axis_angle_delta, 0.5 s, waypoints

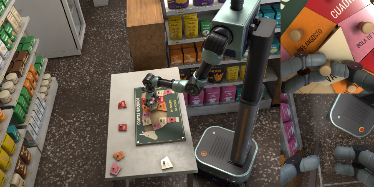R 218 -237 898, -4 4 -100, -51 86 6, 18, tips 0 -18 129, 12 17 131, -12 17 130. L 480 278 858, 0 1 -100, -26 -97 -1, 2, tips 0 11 129, 12 -9 130, -12 -7 130. Base. Camera -312 1436 2375, 43 -57 -70, -86 -50 -12

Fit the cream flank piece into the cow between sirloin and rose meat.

right position: 0.0 0.0 0.0; gripper: 1.8; thumb: 0.0 0.0 0.0; index: 0.0 0.0 -0.1; middle: 0.0 0.1 0.0
left position: -0.1 0.0 -0.1; rotation: 0.14 -0.24 0.96 1.6; gripper: 0.0; thumb: 0.0 -0.2 -0.1; index: 0.0 0.2 -0.1; middle: 0.0 0.1 0.0
base: 0.0 0.0 0.0
